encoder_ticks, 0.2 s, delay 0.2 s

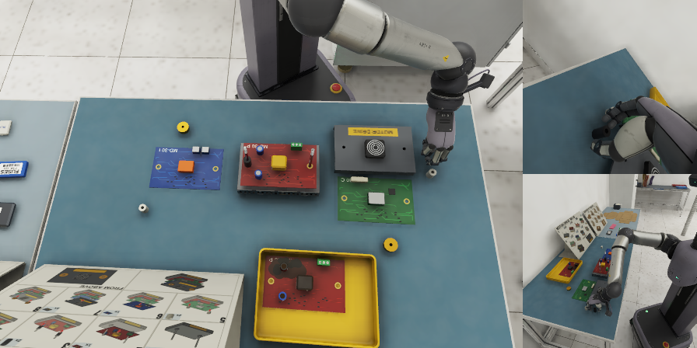R joints 108 13 56 88 -108 -71 112, 567 -11 23, 0 0 -100, 86 -52 0, 29, tips 13 19 105, 20 60 105, 5 60 105, -9 34 56. Torso joints 622. Base. Camera 711 -471 775, -34 13 -93, 47 88 -5
3280,2190,2682,3047,822,1236,3318,29,13,19,105,20,60,105,5,60,105,-9,34,56,622,0,0,2048

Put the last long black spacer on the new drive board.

3280,2191,2682,3047,822,1236,3318,17,13,26,105,20,54,105,5,53,105,-9,34,55,622,0,0,2048
